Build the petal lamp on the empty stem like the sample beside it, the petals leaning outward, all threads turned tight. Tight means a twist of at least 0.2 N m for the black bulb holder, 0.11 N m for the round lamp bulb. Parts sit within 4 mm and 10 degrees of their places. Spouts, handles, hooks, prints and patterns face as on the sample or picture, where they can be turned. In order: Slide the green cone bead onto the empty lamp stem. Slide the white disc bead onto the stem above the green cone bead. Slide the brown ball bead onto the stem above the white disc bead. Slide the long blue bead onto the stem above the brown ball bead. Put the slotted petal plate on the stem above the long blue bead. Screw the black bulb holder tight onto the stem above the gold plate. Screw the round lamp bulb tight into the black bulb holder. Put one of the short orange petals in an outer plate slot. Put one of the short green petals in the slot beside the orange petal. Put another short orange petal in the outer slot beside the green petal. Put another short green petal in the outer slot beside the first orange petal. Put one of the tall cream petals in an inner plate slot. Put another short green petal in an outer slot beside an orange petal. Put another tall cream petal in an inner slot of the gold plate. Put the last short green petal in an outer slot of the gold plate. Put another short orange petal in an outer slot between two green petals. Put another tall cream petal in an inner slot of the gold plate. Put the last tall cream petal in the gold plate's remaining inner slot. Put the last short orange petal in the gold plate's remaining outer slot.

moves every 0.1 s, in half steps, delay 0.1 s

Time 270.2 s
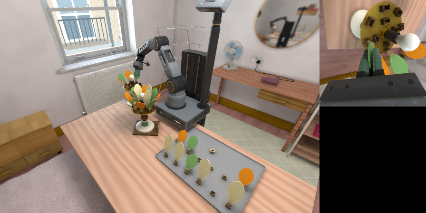C532 R449631588482585450473447419015e504556549

hold
hold
R500492504
R503478514
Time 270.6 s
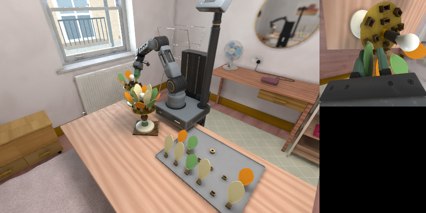C532 R449630589482585450473447419022e504556549

R508460524
R511444532
R512444530500498500500
R510454519501498498500
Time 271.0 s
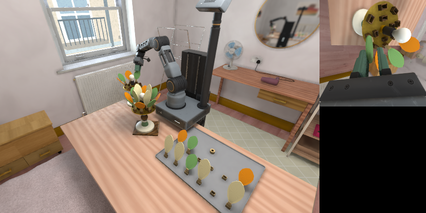C532 R452620595482585450474447419022e505556551

R508464496501494496500
R511470470503490493500
R512470445504484489500
R515464425506478485500
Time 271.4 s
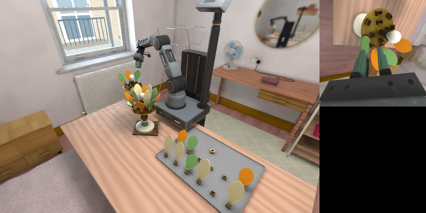C532 R454612589491587451477450416022e506553545

R518458413509474482500
R520456407510474480500
R521460405507474481500
R525466405506472485500
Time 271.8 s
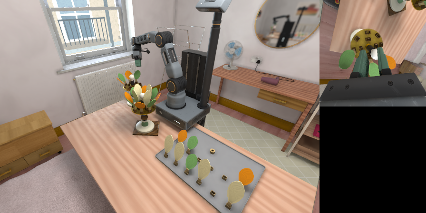C532 R458603569511590457488459410022e511545531

R529472404504468489500
R534478404503468493500
R536484403502468494500
R538488403503466497500
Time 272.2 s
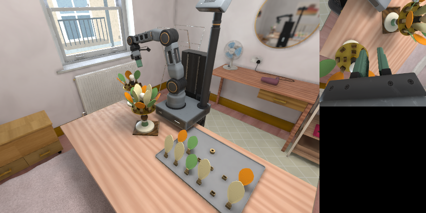C532 R465599548526590465507462408022e520540518

R540492404503466499500
R540494404500466500500
R542498405499466502500
R544500405499466502500
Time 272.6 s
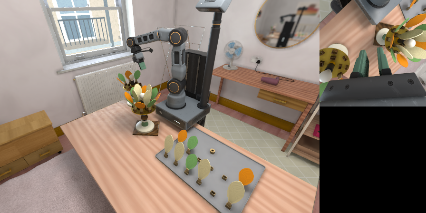C532 R474597528534590475530464412022e534539508

R544500405499466504500
R543502407499466504500
R543504407499466504500
R544506405498466506500
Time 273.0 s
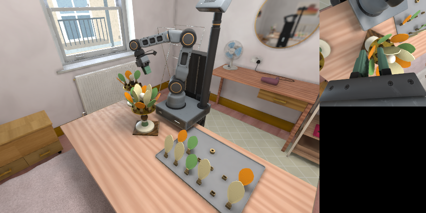C532 R484598507537592484553465423022e549541508

R544506405498466506500
R545508408496466505500
R545508408496466505500
R544508405496466505500
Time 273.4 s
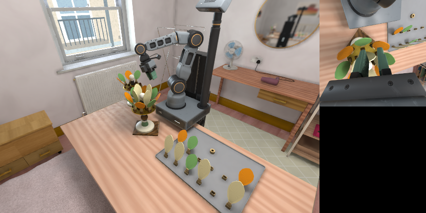C532 R494599487536593493573467440022e555543517

R544510405495464507500
R546510406495464507500
R546510406495466507500
R546512406496466505500
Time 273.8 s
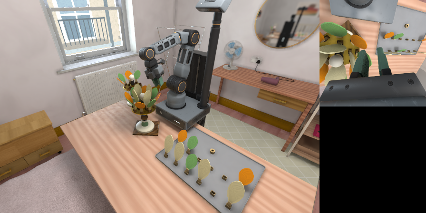C532 R504602467532595501588471462022e548542525

R546514406494466504500
R546514406493466506500
R546514406495466509500
R548516405495466509500
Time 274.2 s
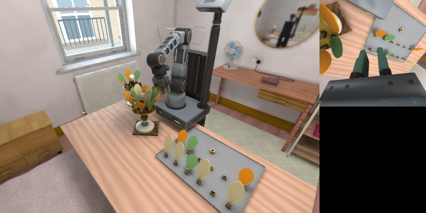C532 R514605447526596506596475487022e537540519

R548520405493466506500
R548520407493468506500
R548522407493468508500
R548524407492466510500
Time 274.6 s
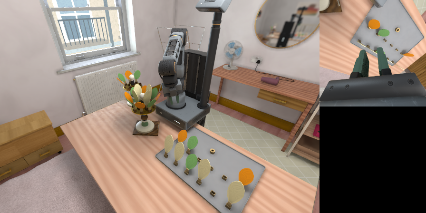C532 R524609427518598508597481513022e531539504

R548526407494466511500
R550530408494468511500
R551534410491470512500
R550538412489470513500
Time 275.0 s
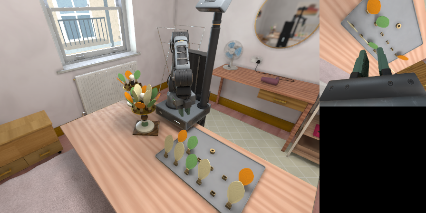C532 R535615408507599507593491537022e532543486

R551544416489470513500
R552552419488472515500
R553560426485474518500
R552568434482478519500
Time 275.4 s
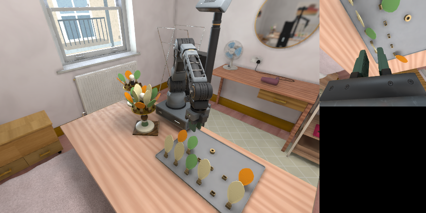C532 R546626391494600499583505556022e537549471

R550574440482480519500
R550574442480480518500
R545570448481482516500
R535562458484486513500
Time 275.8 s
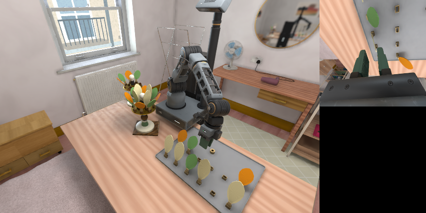C532 R557641379482597484572524565022e545557461

R520552469490492509500
R505540481
R498526493
hold
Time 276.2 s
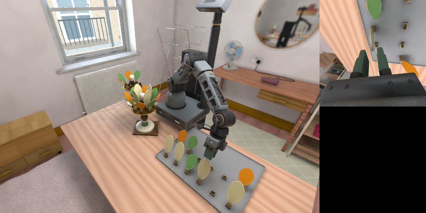C532 R559650374478595480569530566022e548562456

hold
hold
R495512496
R491526495498498499500
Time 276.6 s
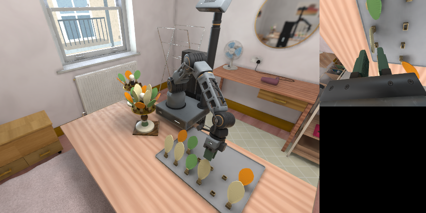C532 R559651374478595480569530566022e548563456

R488538491
R486542491
R488544491
R490540492500500500494
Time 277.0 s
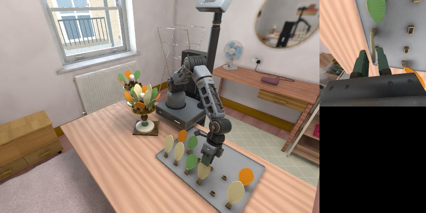C532 R556660372479595479568530566022e548567452

R491532495
R495522496
R499510497
hold
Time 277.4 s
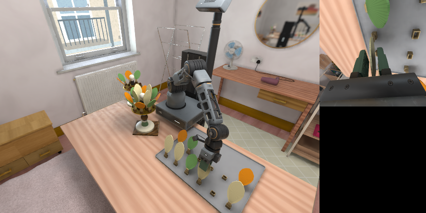C532 R555665371479595479568530566016e548569449

R500500500500500500494
hold
R499500502500500500497
hold
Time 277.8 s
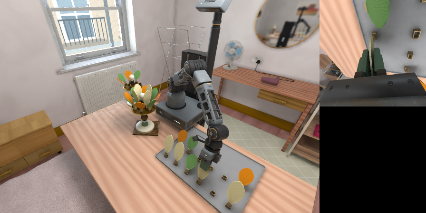C532 R555665371479595479568530566005e548569449

R500498500500500500497
hold
hold
R500492500
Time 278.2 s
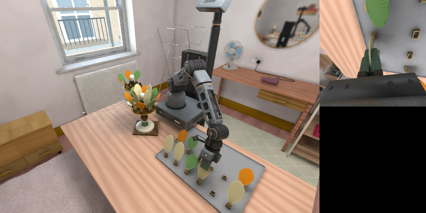C532 R555665371479595479569530566002e548569449

R500484500
R499470502498500499504
R499460502
R496458505
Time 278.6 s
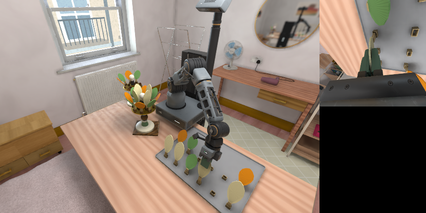C532 R555659371479595478569530566002e547566452

R488458508
R470454519499498502500
R448448530497496501500
R435440537496496500500
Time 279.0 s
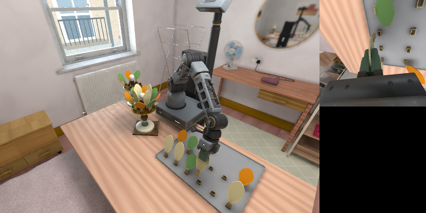C532 R549649375479595477567531567002e543559459

R429436542495496502500
R429434542497496503500
R429432542497496503500
R429432542497496503500
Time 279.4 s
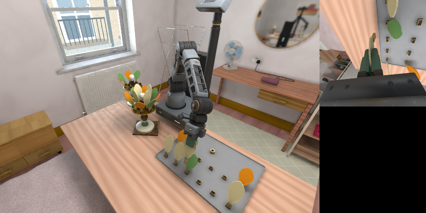C532 R533634384479594472565535568002e536548473

R428434544497494503500
R428436544497494503500
R427436545497494503500
R428438550499492504500
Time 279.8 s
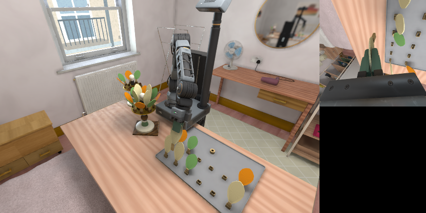C532 R517620394478592469561538570002e531542488

R430442555499490504500
R431448559500486504500
R431452564500484504500
R434454567502484505500
